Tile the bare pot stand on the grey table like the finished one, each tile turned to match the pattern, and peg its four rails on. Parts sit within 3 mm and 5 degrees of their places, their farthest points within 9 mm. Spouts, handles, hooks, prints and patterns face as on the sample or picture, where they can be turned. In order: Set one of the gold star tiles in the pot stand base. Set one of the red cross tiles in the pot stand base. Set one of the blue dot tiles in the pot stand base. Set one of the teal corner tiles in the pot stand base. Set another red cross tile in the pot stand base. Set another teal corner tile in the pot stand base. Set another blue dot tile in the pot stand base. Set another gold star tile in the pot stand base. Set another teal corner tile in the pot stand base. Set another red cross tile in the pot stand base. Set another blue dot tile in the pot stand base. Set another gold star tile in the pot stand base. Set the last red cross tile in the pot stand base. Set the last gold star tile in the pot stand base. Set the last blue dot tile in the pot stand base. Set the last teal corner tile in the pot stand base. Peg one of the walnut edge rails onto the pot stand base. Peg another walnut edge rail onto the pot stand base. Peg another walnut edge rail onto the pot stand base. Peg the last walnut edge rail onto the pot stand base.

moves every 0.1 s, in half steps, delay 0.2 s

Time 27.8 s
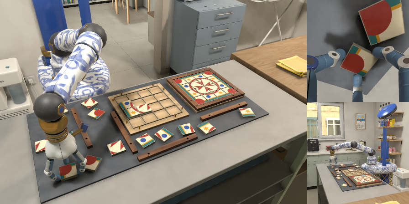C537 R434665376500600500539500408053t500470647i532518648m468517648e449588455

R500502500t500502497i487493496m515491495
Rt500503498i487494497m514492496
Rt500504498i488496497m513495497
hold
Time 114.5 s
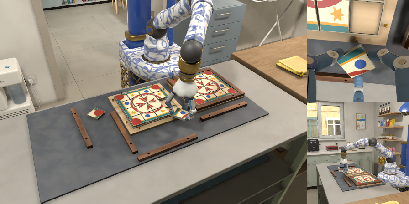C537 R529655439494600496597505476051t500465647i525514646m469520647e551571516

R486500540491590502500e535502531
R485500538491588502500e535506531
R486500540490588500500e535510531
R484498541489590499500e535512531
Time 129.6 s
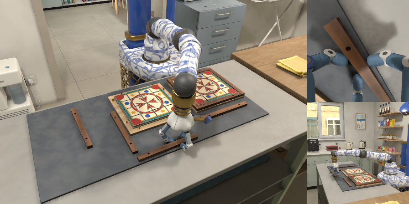C537 R526669408500600500446500416026t500480633i519511634m482510634e534605489

Rt500499497i495496495m502500496
hold
R500500500t500504498i493495496m505500498
Ri494496497m505500499
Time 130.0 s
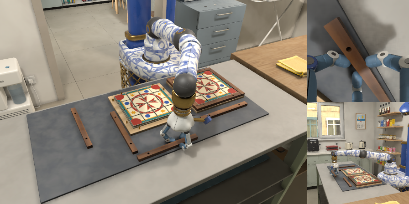C537 R526669408500600500446500416025t500479631i518511632m483508631e534605489

hold
hold
R500492500i494495497m504501499
R500482500i493495497
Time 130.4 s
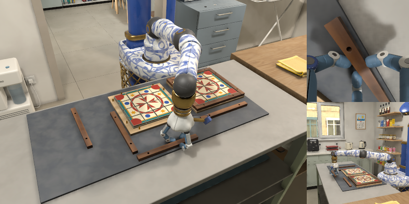C537 R526669408500600500446500416024t500480632i519511632m484508632e534605489

R500468500
R500458500
R500450500
R498448504
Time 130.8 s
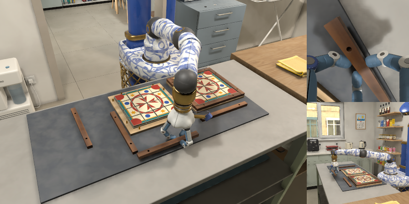C537 R526663408500600500446500416024t500480632i519511633m484508632e532603489

R493458523500500503500i493494496m505502498e531470516
R488472546
R483484571498500504500
R475496590498500507500
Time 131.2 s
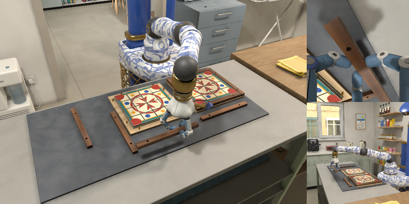C537 R525654413499600499446499416024t500480632i519510633m484508632e538596493

R474508598498502507500i492496496m505498497e579456570
R474516595499502506500e565470561
R478516572
R485512545501500504500
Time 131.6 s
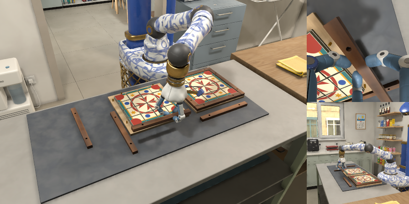C537 R519655432496600497446495416023t500480632i519511633m484507632e555585508

R493508523m505501498
hold
hold
R499500498501500502500
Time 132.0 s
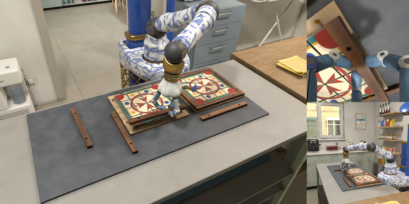C537 R517657439495600497446495416023t500481631i519511633m484506631e558583512

hold
R500502500
R498510501506498501500
R498520501508496501500
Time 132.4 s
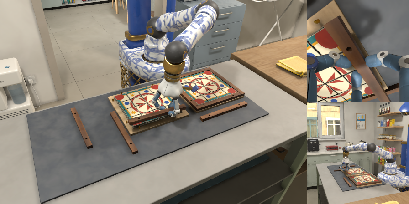C537 R517657439494600498446495416023t500481631i519511633m484506631e558584511

R499522498
R500518500
R498514501i493494496m505502498
R500512500
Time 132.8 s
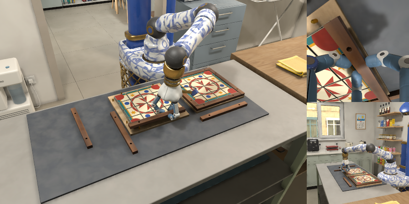C537 R517662439494600501447498415023t500481631i519511633m484506632e557586509

R500510500
R500508500
R500506500
hold
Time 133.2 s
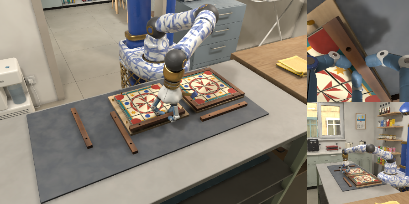C537 R517664439494600501447497415023t500481631i519510632m485507631e557587509

hold
R500498500
R499494498502500499500
R497494500
R498496501501502502500
